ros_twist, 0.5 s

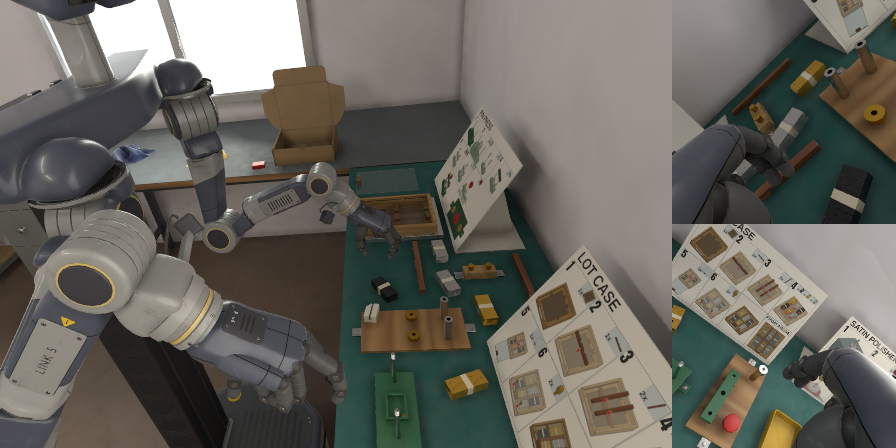R 370 -424 372, 0 0 -100, 100 0 0, 96, tips 15 -12 123, 23 106 124, 6 106 125, -9 40 66, -21 39 60. L 480 134 110, 5 0 -100, -99 14 -5, 48, tips 15 -15 124, 24 -78 126, 6 -78 126, -10 -40 66, -22 -39 59. Base. Camera 488 -706 782, -10 82 -56, 99 4 -12

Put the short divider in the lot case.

right_twist: {linear: {x: 0.000, y: 0.000, z: 0.000}, angular: {x: 0.00, y: 0.00, z: 0.00}}
right_gripper: {position: 0.096}
right_thumb: {thumb_x: 0.000, thumb_y: 0.000, thumb_z: 0.000}
right_index: {index_x: 0.000, index_y: 0.000, index_z: 0.000}
right_middle: {middle_x: 0.000, middle_y: 0.000, middle_z: 0.000}
right_ring: {ring_x: 0.000, ring_y: 0.000, ring_z: 0.000}
right_little: {little_x: 0.000, little_y: 0.000, little_z: 0.000}
left_twist: {linear: {x: -0.047, y: -0.205, z: -0.028}, angular: {x: 0.00, y: 0.01, z: -0.09}}
left_gripper: {position: 0.048}
left_thumb: {thumb_x: 0.000, thumb_y: 0.000, thumb_z: 0.000}
left_index: {index_x: 0.000, index_y: 0.000, index_z: 0.000}
left_middle: {middle_x: 0.000, middle_y: 0.000, middle_z: 0.000}
left_ring: {ring_x: 0.000, ring_y: 0.000, ring_z: 0.000}
left_little: {little_x: 0.000, little_y: 0.000, little_z: 0.000}
cmd_vel: {linear: {x: 0.000, y: 0.000}, angular: {z: 0.000}}
